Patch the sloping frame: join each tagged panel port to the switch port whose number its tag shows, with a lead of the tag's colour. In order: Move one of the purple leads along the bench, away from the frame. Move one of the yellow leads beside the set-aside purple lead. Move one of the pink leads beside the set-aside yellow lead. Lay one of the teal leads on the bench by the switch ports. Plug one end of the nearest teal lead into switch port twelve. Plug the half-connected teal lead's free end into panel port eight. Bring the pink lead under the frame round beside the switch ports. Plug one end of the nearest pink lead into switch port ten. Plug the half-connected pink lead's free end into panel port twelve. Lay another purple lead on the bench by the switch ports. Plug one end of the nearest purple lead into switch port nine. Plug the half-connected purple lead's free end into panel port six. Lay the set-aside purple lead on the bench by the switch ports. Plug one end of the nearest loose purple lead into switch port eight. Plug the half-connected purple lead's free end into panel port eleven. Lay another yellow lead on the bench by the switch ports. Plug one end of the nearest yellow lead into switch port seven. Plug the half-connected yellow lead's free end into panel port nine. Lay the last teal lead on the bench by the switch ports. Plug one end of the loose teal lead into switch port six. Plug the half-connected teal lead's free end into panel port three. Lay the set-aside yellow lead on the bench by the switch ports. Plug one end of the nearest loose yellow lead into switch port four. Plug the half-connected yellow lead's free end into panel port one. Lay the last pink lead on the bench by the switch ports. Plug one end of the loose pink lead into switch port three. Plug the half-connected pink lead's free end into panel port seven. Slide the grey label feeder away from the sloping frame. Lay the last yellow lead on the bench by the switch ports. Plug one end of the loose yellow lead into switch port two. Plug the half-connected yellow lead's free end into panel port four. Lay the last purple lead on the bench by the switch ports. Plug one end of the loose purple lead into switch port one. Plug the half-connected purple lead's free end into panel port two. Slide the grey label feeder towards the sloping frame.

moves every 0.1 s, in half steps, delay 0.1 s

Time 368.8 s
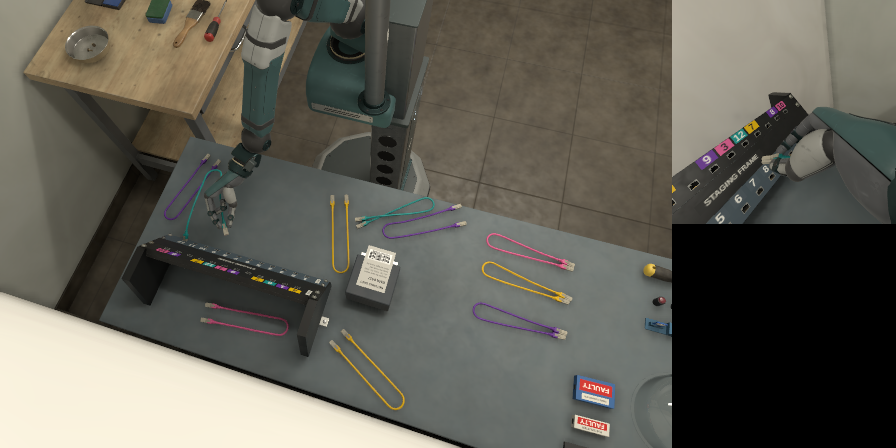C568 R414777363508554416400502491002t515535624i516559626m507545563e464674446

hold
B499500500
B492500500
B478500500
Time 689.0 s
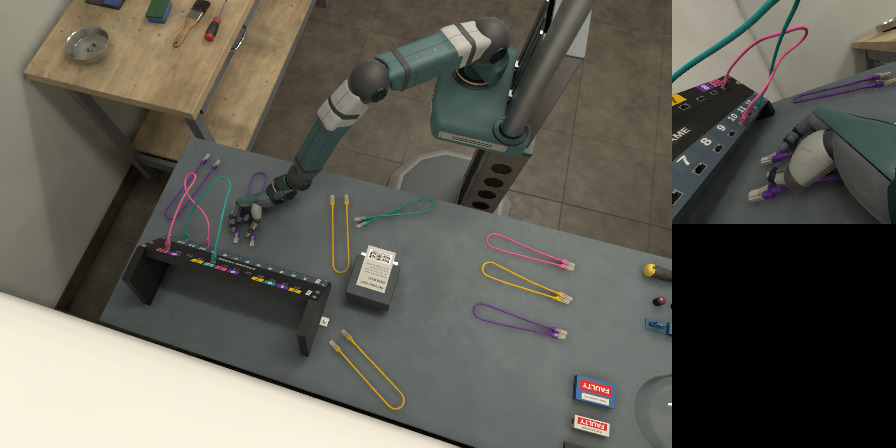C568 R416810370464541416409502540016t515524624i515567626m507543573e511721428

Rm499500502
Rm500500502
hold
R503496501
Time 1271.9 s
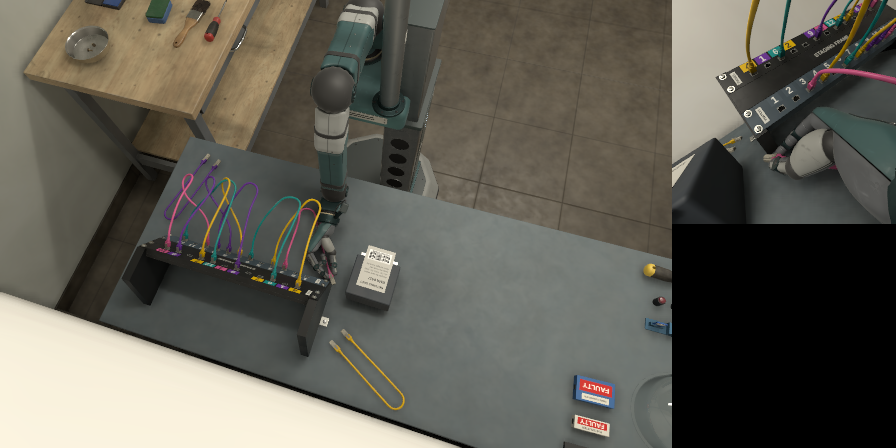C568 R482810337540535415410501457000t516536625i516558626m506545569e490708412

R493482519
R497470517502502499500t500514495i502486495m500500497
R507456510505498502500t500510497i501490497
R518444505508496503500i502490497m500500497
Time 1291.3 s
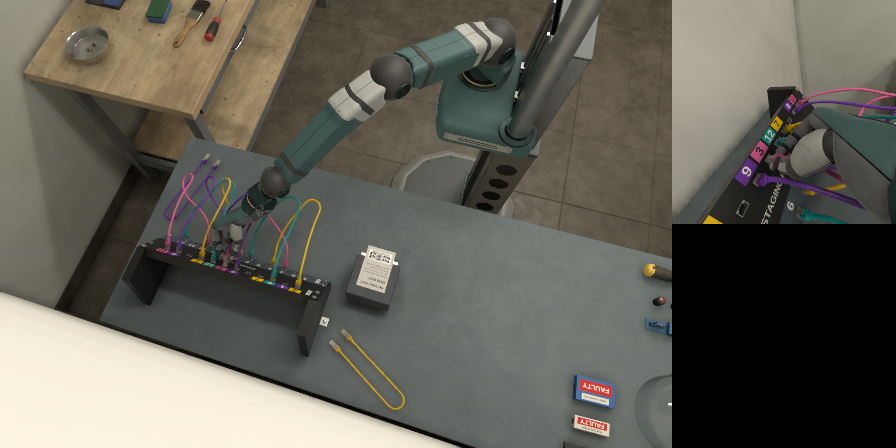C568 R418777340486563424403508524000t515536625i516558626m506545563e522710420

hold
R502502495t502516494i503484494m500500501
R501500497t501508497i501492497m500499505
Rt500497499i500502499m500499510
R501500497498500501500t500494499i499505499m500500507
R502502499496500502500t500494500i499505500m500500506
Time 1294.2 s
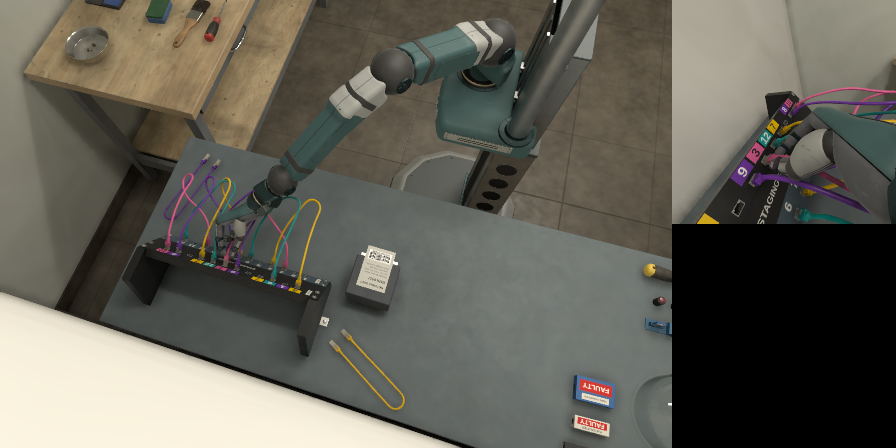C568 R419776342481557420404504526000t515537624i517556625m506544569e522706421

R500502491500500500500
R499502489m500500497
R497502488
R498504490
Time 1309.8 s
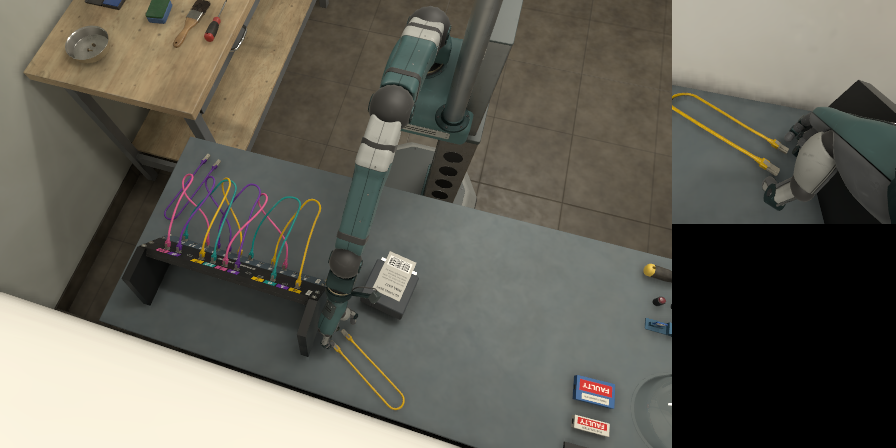C568 R491803295527594481429506430042t515508618i515586619m506544574e522711401

R499506487
R496514478
R496522478
R498526486
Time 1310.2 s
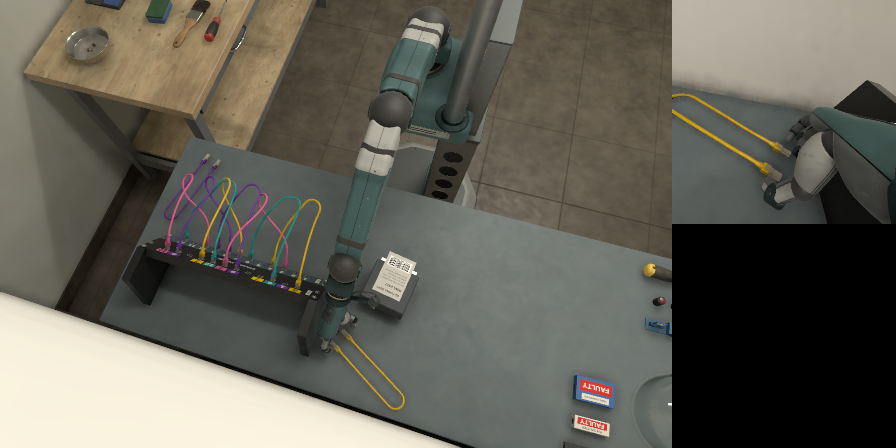C568 R490805292527594481429506430042t516508618i515586619m506544574e522715400

R499524494
R501522497t500502497i500497495
R502516499t500502499i500498500
R503512501t500505500i500495500m500500498
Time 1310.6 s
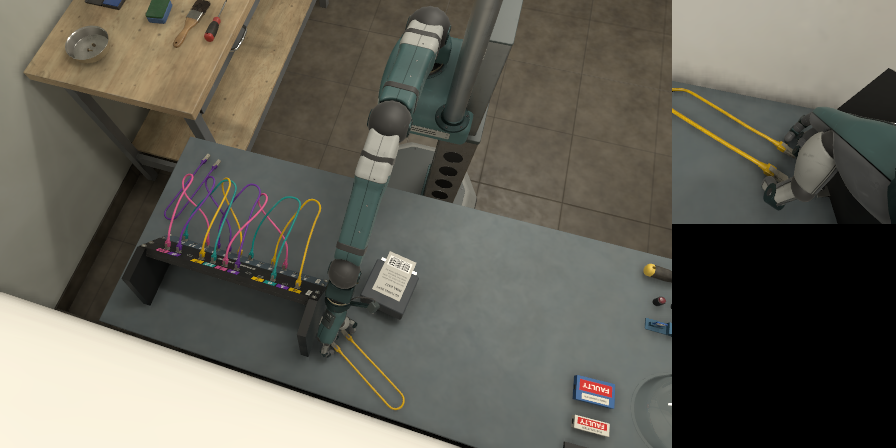C568 R490810290527594481429506430040t516509617i515584617m506544574e521721398

R502508499t500503494i500496493m501500500
R504514498t500503492i500497492m500500501
R505516497t500502493i500498493m500500501
R504510498t500503494i500497496
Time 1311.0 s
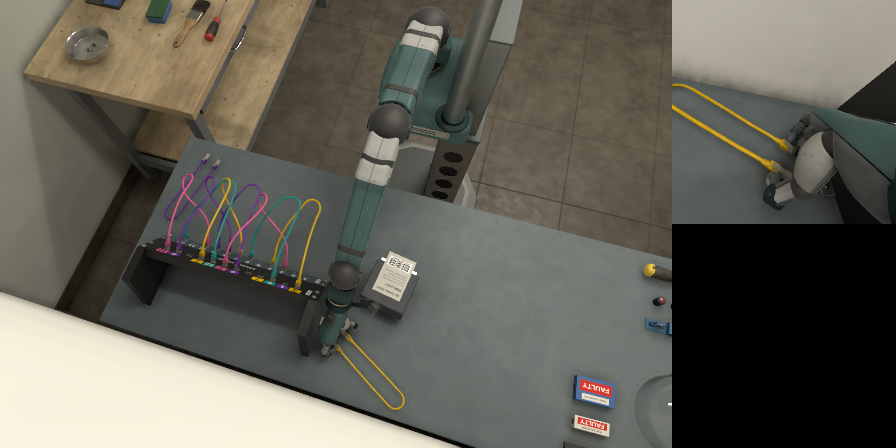C568 R490812290527594480429506429033t516513611i515579610m506543574e521723398

Rt501504496i501497498
R503504501t500502500
Rt501504499i501495499m500500497
Rt500506499i501493499
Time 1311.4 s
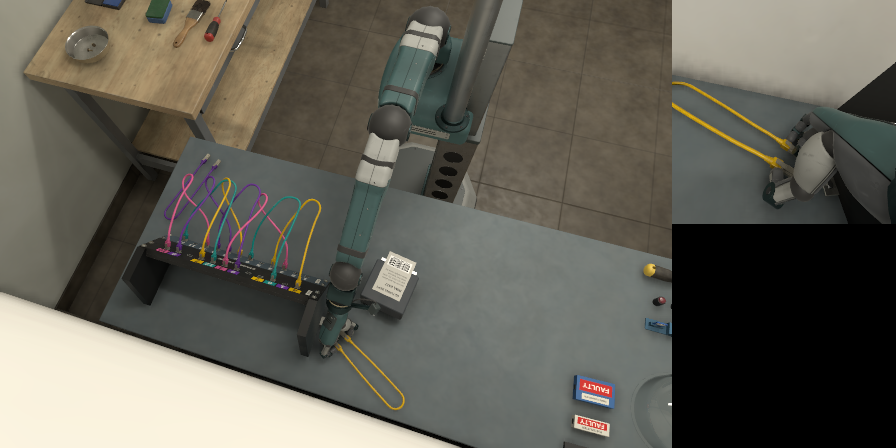C568 R491813290527594480429505429029t516517607i516577607m506544574e521725398

Rt501507498i501493498m500500497
R500500500t501507498i501493498m500500497
R500500500t500501500i500497501m500500503
Rt500500501i500497502
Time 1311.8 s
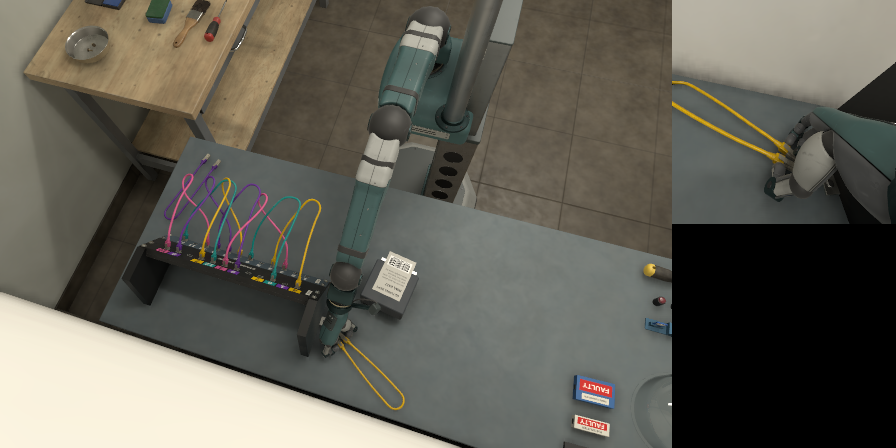C568 R491813290527594481429506429018t517523606i517569606m506544571e522725398

Rt500501501i500497502
Rt500503500i500496501
Rt501505500i501495501
Rt501505500i501495500
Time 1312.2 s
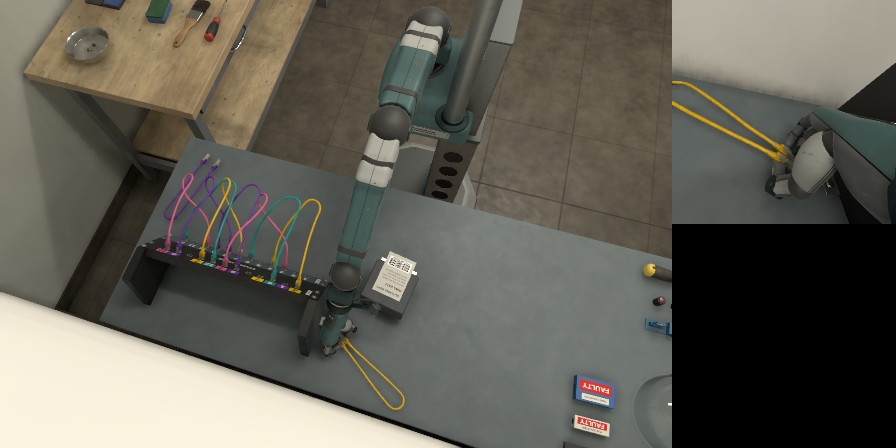C568 R491813290527594480429506429014t517525607i517565608m506543574e522725398

Rt500501499i500499499
Rt500503498i500497497m500500498
Rt500506497i500495496m500500497
Ri501494497m500500497
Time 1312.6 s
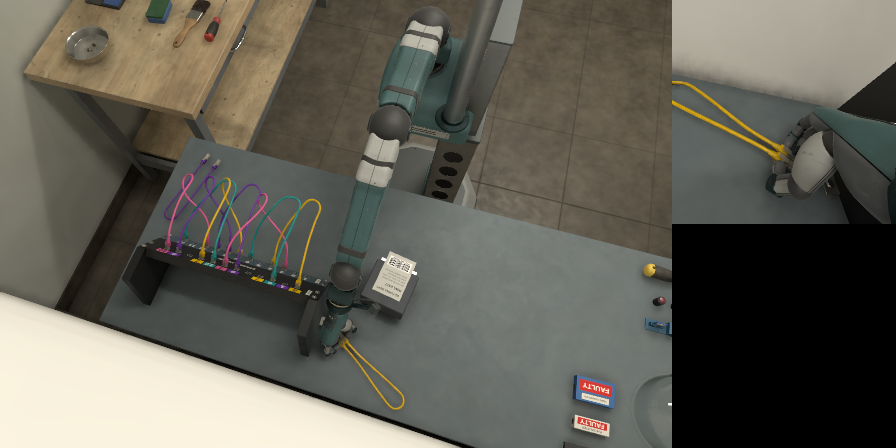C568 R491814290527594481429506429012t517527606i518564607m506544573e521725398

Rt500506498i501492497m500500497
Rm500500497
Rm500500497
Rm500500497
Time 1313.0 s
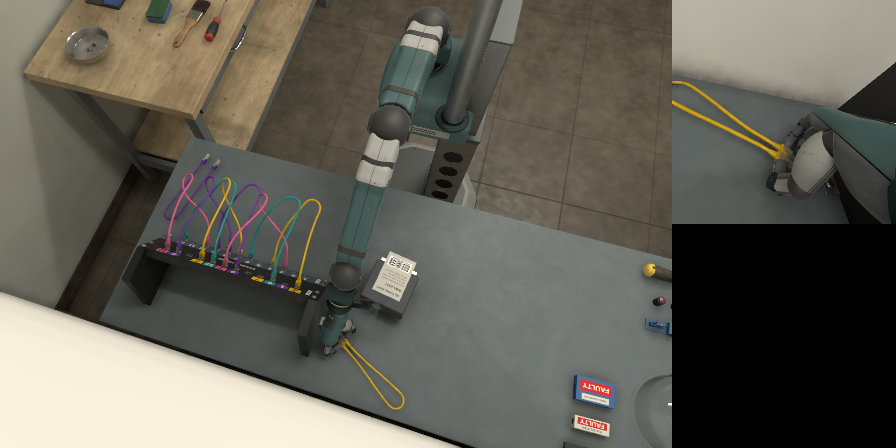C568 R491813290527594480429506429011t517528606i518564608m506544570e522725398

Rm500500497
Rm500500497
Rm500500497
Rm500500497
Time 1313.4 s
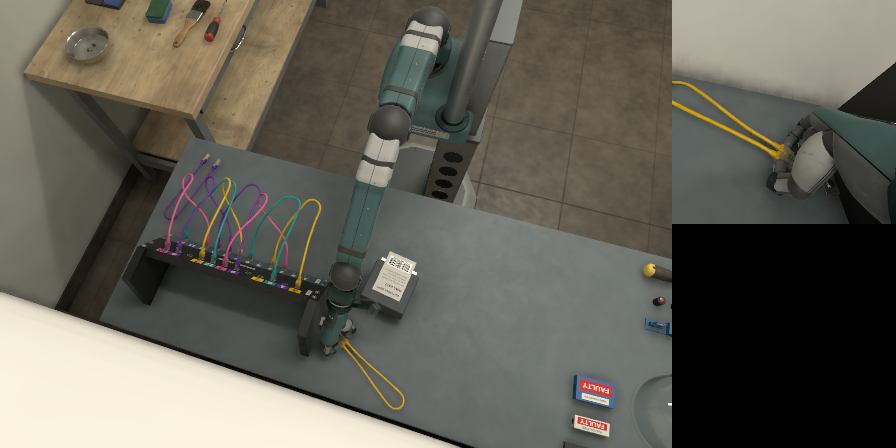C568 R491813290527594480429506429011t517528606i518564608m506544566e522725398

Rm500501498
Rm500501498
Rm500501499
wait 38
R500498500
R500484500
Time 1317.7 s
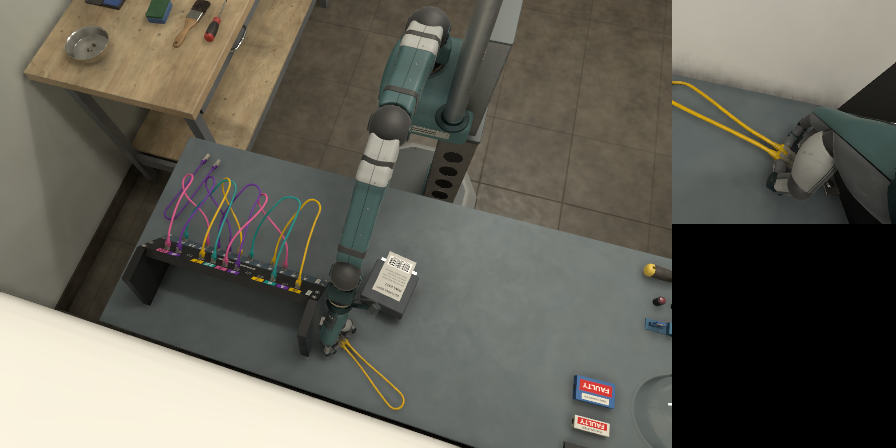C568 R491813290527594480429506429012t517528606i518564608m506545563e522725398

R502468499
R505450497501498502500
R509436496501496502500
R515422491500492504500
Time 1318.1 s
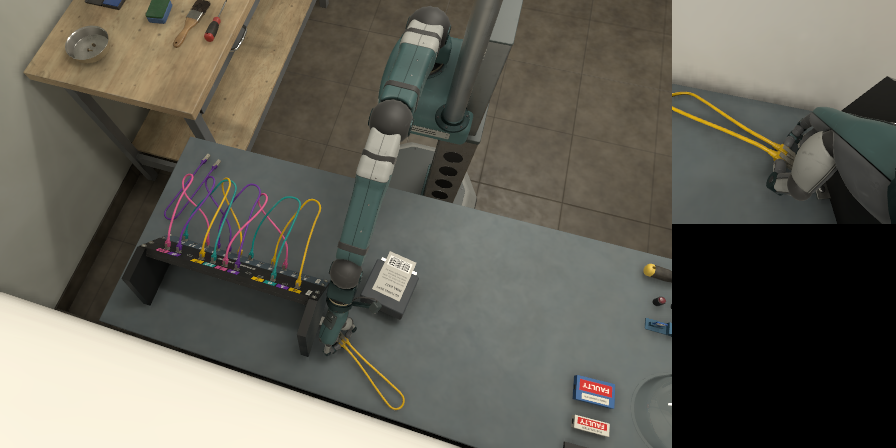C568 R491806290527594481430505429012t517528606i518565608m506545563e522721398

R524410484501488506500
R528402480501486506500
R528400480501486506500
R529398482502486508500
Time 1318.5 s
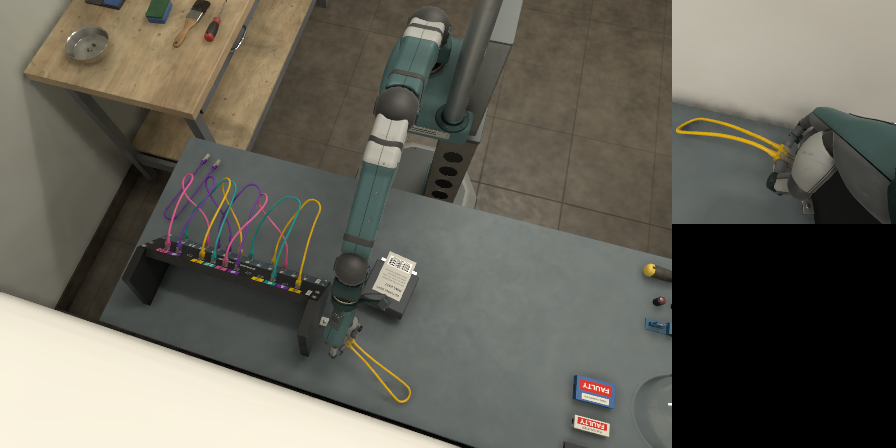C568 R495790287525595483435503424012t517528606i517565608m506545563e525711400

R532398487500484509500
R533398495501480513500
R536396505501478515500
R539394517500474518500
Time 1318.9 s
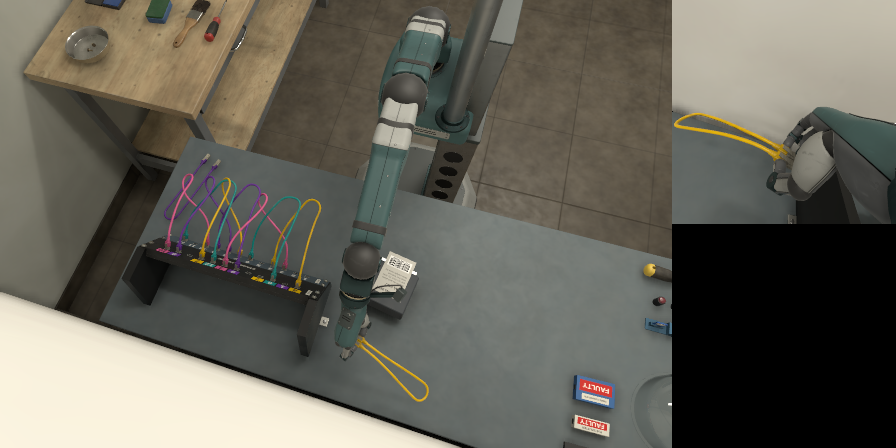C568 R502766285518597487446499416012t517528606i517565608m506545563e528703402

R541392527501470522500
R542392533502468523500i502491496
R542394538501466526500
R540398547500464529500
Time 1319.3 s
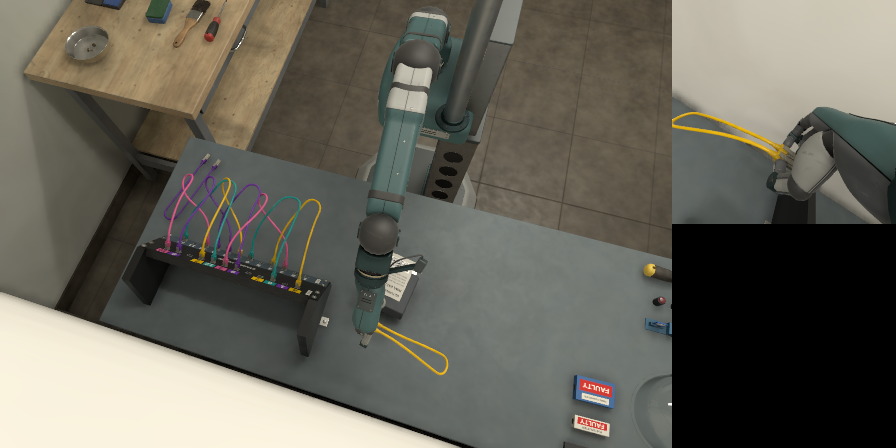C568 R508747290507599489463492407012t517528606i518565608m506545563e533687409

R537404560501462530500
R530416577501462535500i501492497
R525430590502462537500
R521438601502462537500i501491496
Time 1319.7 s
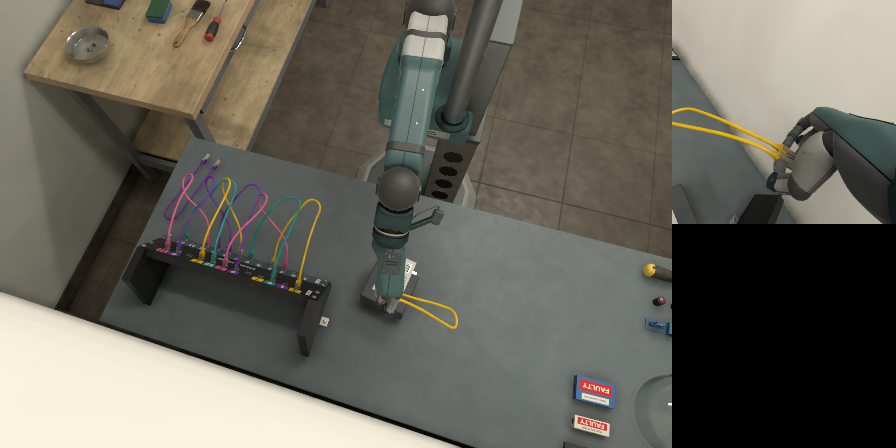C568 R515726304484598487496486401011t517528606i518564608m506545563e538670423

R517442607501462539500
R515446606501464539500
R514448604503466539500i501492496
R511454594504468536500
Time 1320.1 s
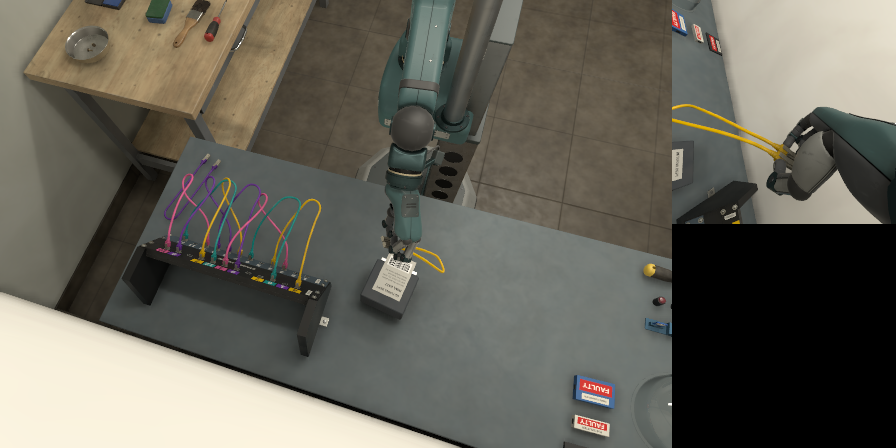C568 R518713326462590480526489404011t517528607i518564608m506545563e544655446

R509460584502472532500
R507466572502478528500
R505472557501482522500
R504480540501486517500
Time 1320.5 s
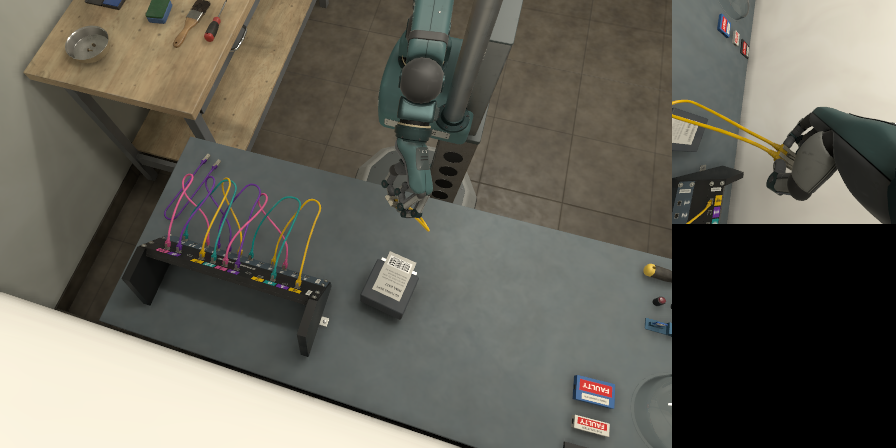C568 R519705342447580471545497411011t517528607i517564608m506545563e548650466

R502486528501492511500
R501492515503496505500
hold
hold
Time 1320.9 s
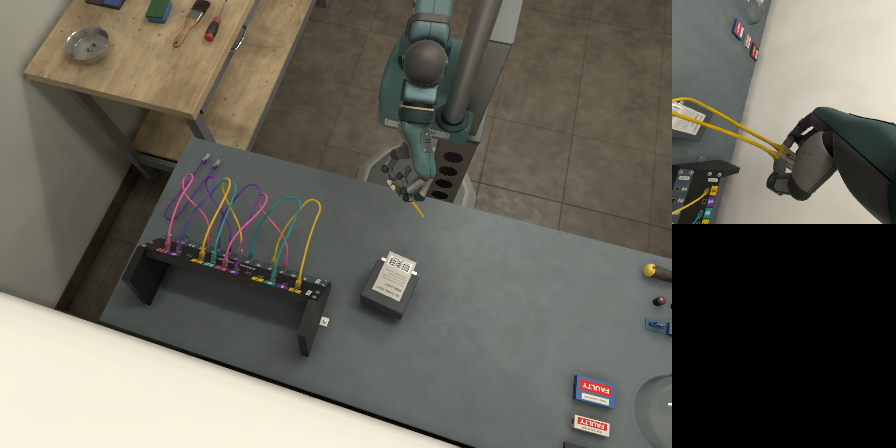C568 R519702347443576468550501413011t517528607i517564608m506545563e549649473

hold
hold
hold
Ri502491496
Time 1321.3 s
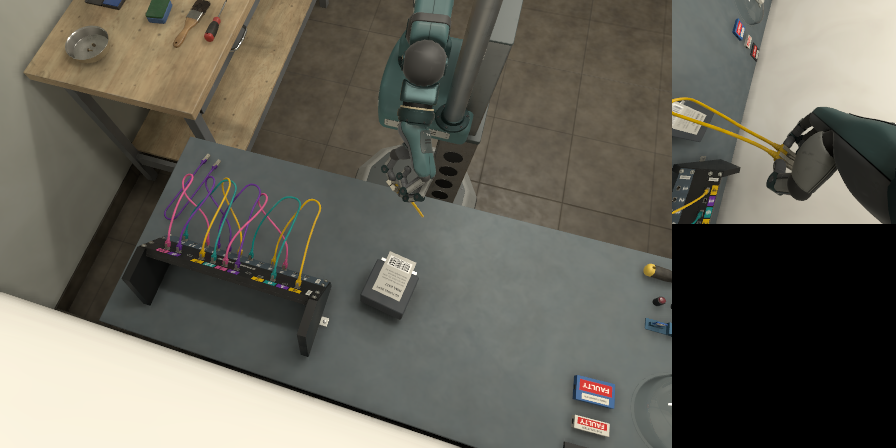C568 R519702347443576469550502413011t517528607i517564608m506545563e549649473

Rt500505498
Rt499505498
hold
hold
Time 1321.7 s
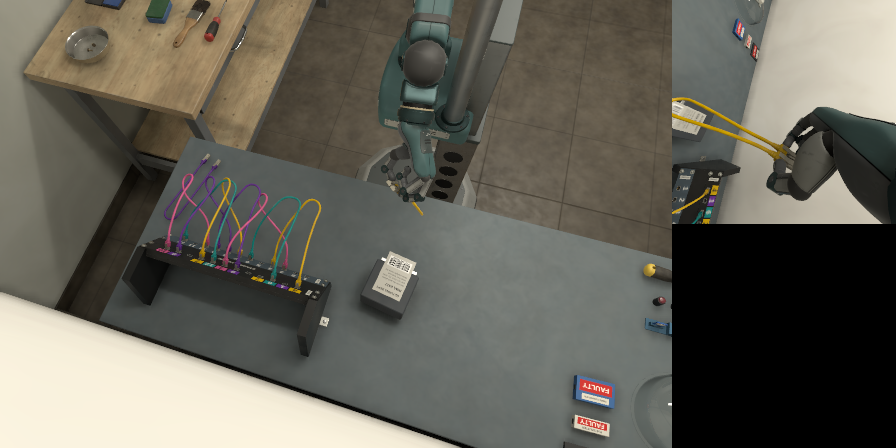C568 R519702347443576469550502413011t517528607i518564608m506545563e549649473

Ri501492496
B501500500
B502500500
B504500500
